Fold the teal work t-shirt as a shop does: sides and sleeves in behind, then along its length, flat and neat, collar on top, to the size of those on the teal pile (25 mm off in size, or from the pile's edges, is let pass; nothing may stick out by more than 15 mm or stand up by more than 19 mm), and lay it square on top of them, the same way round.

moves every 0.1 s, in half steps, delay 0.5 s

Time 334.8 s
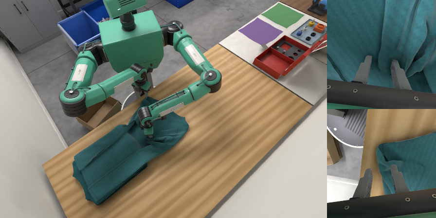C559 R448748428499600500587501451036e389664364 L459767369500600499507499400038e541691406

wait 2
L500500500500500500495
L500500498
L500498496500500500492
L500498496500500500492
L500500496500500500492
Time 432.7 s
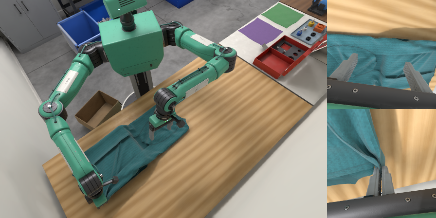C559 R403747275490597478562488423003e356682363 L478706341483596478424474441090e554666416

R487500521487498483500
R487506521487498485500
R489510517489498485500
R491510516491498487500
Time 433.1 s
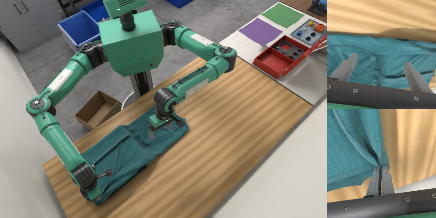C559 R399747279501595469561475425003e341681368 L478706341483596478424474441090e554666416

R495508512492500492500
R497504510494500494500
hold
hold
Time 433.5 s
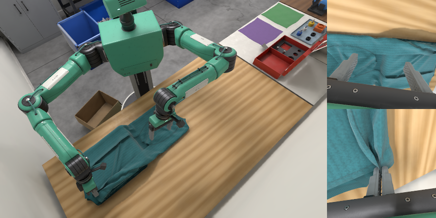C559 R396747283512591460558460429003e329683374 L478706341483596478424474441090e554666416

hold
hold
hold
hold
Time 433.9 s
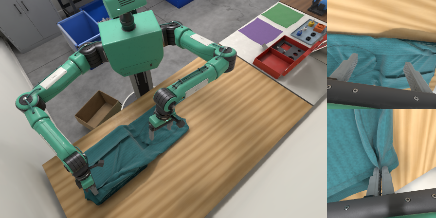C559 R394749285518588455555453431003e323685377 L478706341483596478424474441090e554666416

R500498504500500500510
R498498508500500500515
R495496510
R495492510498500500507
R495490510
R495490510500500500507
R496488508
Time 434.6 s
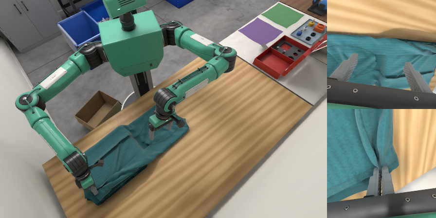C559 R394749285518588455556454431006e322685378 L478706341484596478424474441090e554666416

R495486510
R495478510
R495472510
R498466508
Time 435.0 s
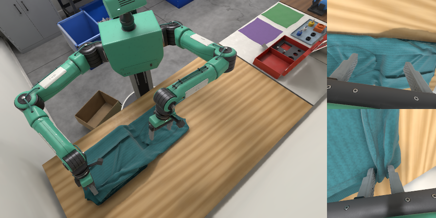C559 R393749287518587455555453431025e320685379 L478706341484596478424474441090e554666416

R498466506
R500476504
hold
hold
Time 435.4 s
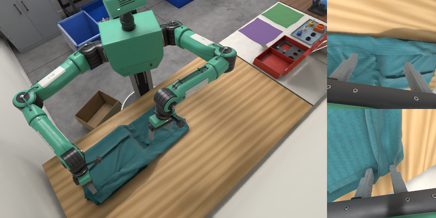C559 R392746288518587455556453431032e318684380 L478706341484596478424474441090e554666416

hold
R504496504502500502500
R504492504506500506500
R506490502509500511500
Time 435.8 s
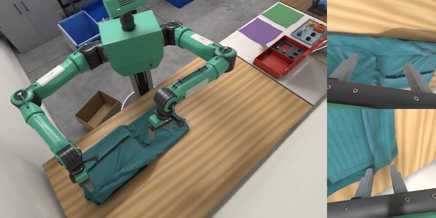C559 R391740289518588455555453431032e317682382 L478706341484596478424474441090e554666416

R508490502513500513500
R510488505515500515500
R510486505517502517500
R510484505517502519500e552474473
R510484505517500517500e552480473
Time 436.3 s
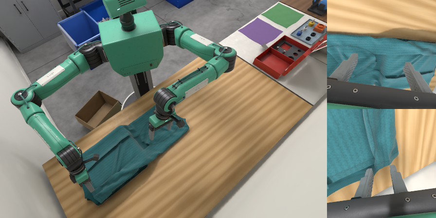C559 R391740289517589457556456430032e318682381 L478706341484596478424474441090e554666416

R508484502515500517500e550488475
R508488504513500515500e547490477
R506490504509500511500
R504492502508500506500
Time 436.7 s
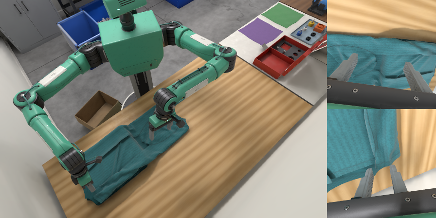C559 R393738289507594467560470426032e326679376 L478706341484596478424474441090e554666416

R502494502
hold
hold
hold
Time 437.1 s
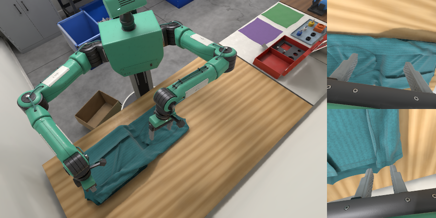C559 R395735290495598479563487423032e335675371 L478706341484596478424474441090e554666416

hold
R504498502500504500540
R508498502500510498540
R510498503500516496540
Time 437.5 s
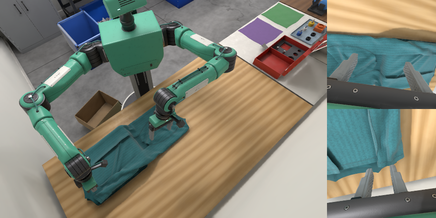C559 R395735290493598482563491423032e338674370 L478706341484596478424474441090e554666416

R512496505498520494520
R514496505498524492500
R514498503501526490500
R516498503501528488500
R516498503499528490500
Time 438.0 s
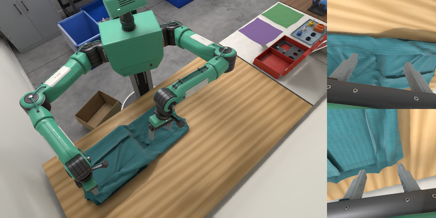C559 R396735290493598483559491420070e338674370 L478706341484596478424474441090e554666416

R514498505499528490500
R512498505501528490500
R512496505501528490500
R512496503501528490500
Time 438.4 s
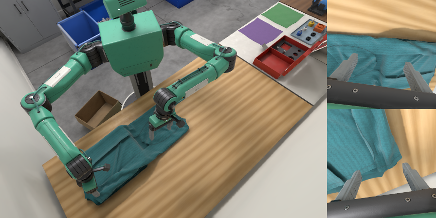C559 R399735290496599484543487410080e339675369 L478706341484596478424474441090e554666416

R510498505501528490500
R510498505499528490500
R510498505499528490500
R508498504501528490500
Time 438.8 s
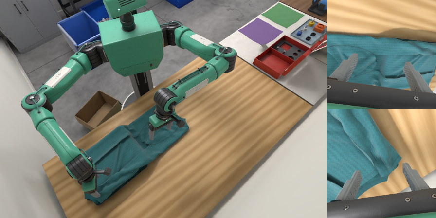C559 R401735290500599485522485404080e339675369 L478706341484596478424474441090e554666416

R508498506501528490500
R508498506502528492500e504496500
R506500506502528492500
R506502506502528494500
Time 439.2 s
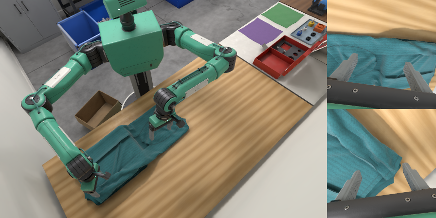C559 R403735291504599484499484401080e339676369 L478706341484596478424474441090e554666416

R504508506502528494500
R506510506502528492500
R506510506502528492500
R504510506502528492500
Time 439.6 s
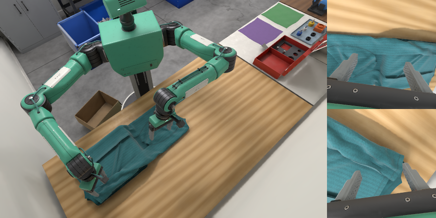C559 R405735291507598484477486404080e338676370 L478706341484596478424474441090e554666416

R504512506504528492500
R502514506504528494500
R502516506502528494500
R502516506502528492500
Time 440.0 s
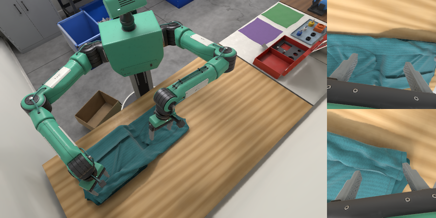C559 R406737292509598484457490410080e338677370 L478706341484596478424474441090e554666416

R502514506502526492500
R502512506502522494500
R502508504502518496500
R502506504500512498500
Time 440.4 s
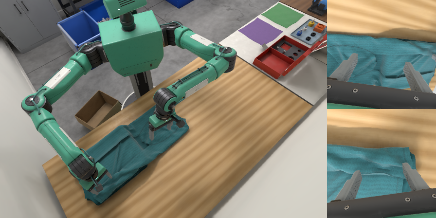C559 R406740293511598485438495421080e337678370 L478706341484596478424474441090e554666416

hold
hold
R502496502500500500500
hold
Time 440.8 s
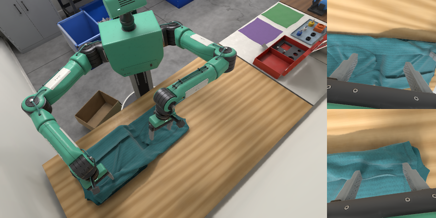C559 R406744293513598485425500434080e336680370 L478706341484596478424474441090e554666416

hold
R500498504
hold
R500500504
R500502504
R498504506
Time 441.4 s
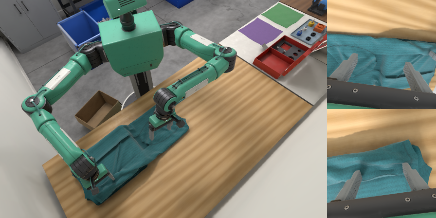C559 R406745293513598484422500437080e336681370 L478706341484596478424474441090e554666416

R498506506
R498506506
R498506506
R498508504
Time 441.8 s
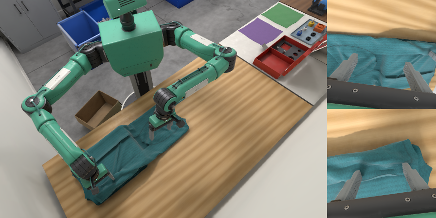C559 R406745294513598484422500437080e336681370 L478706341484596478424474441090e554666416

R500508504
R500508504
R500508504
R500510504
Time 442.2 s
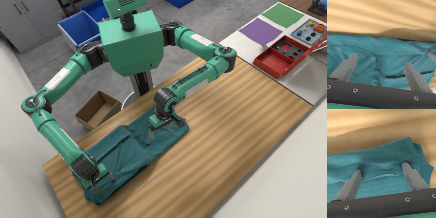C559 R405747294513598484422500437080e335681371 L478706341484596478424474441090e554666416

R502510504
R502510504
R502510502
R502496502
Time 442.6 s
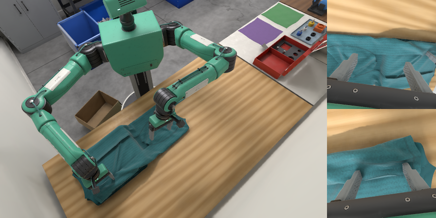C559 R405749295513598484422500437080e334682371 L478706341484596478424474441090e554666416

hold
hold
hold
hold
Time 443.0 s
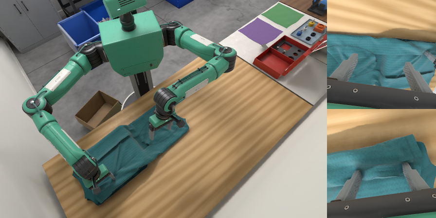C559 R405752295513598484422500437080e334684371 L478706341484596478424474441090e554666416

hold
hold
R498498504
R498498508
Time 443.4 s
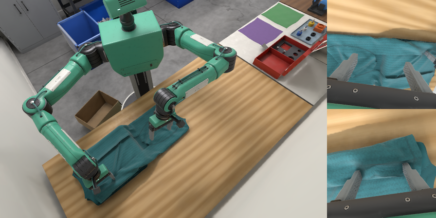C559 R405751295513598484422500437080e334684371 L478706341484596478424474441090e554666416

R495498510
R493498512
R493498512
R493498512
R493498512
R493496512
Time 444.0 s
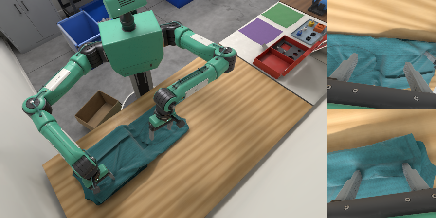C559 R405751295513598484422500437080e334683371 L478706341484596478424474441090e554666416

R495496512
R495498512
R495498510
R496498508
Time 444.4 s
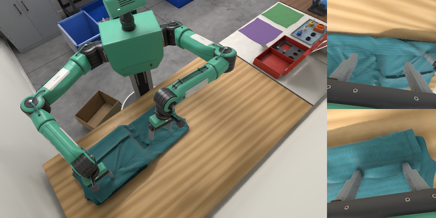C559 R403751297513598484422500437080e331683372 L478706341484596478424474441090e554666416

hold
hold
hold
hold
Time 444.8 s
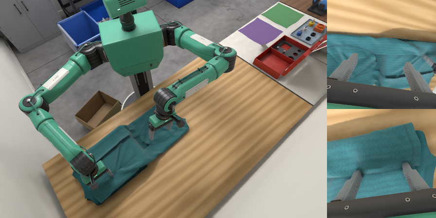C559 R402751299513598484422500437080e329683373 L478706341484596478424474441090e554666416

R502492502
R502484502
R504478500
R506478498
R508482492
R513486487498500500500
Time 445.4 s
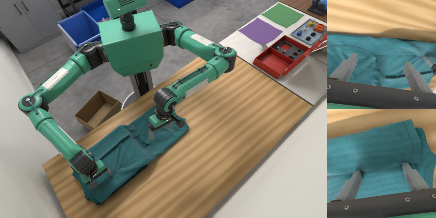C559 R401751300513598484422500437080e328683374 L478706341484596478424474441090e554666416

R515492485
R515496487
R510506493
R506514498
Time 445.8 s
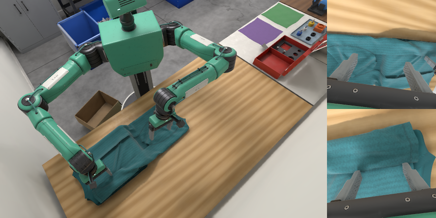C559 R402748299513598484422500437080e329682374 L478706341484596478424474441090e554666416

R502516500
R500512502
R500506504
hold
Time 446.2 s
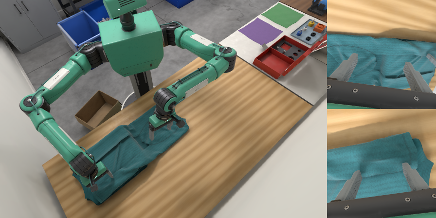C559 R404747296513598484422500437080e332682372 L478706341484596478424474441090e554666416

hold
hold
R502498502
hold
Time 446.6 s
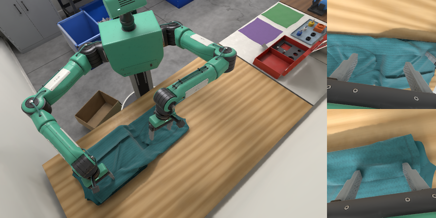C559 R405750295513598484422500437080e333684371 L478706341484596478424474441090e554666416

R502500502
R502500502
R502500502
R502500502
R502500502
R500500502
R500500504
